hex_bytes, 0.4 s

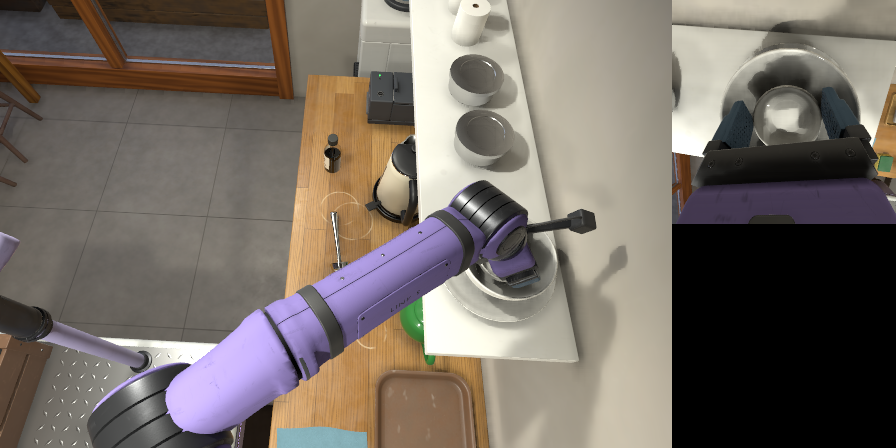R 292 597 245, 55 83 12, 21 0 -98, 84. Camera 1116, 2 90 44, 100 -2 0

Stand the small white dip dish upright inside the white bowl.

7EF8057FE800800800255
